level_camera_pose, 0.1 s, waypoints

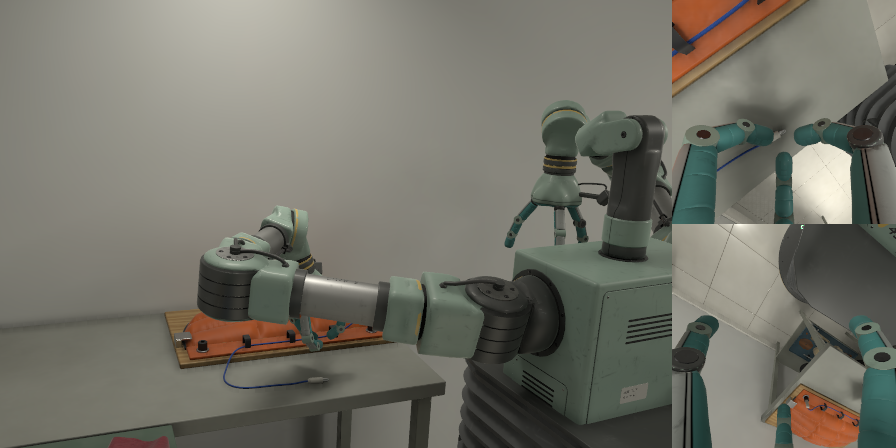R 426 350 1242, 0 100 0, -92 0 -39, 142, tips 0 -82 147, 71 41 147, -71 41 147. L -9 535 1191, 29 95 7, 91 -30 27, 24, tips 0 20 132, 17 -10 132, -18 -10 132. Base. Camera 607, 1 24 97, 100 -3 0
R606587561500600500408500461142t500500500i500500500m500500500 L498634548529595507591470527024t500500500i500500500m500500500 B500500500

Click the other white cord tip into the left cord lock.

R607587561500600500408500461142 L491642536537593508591462520025t500501500
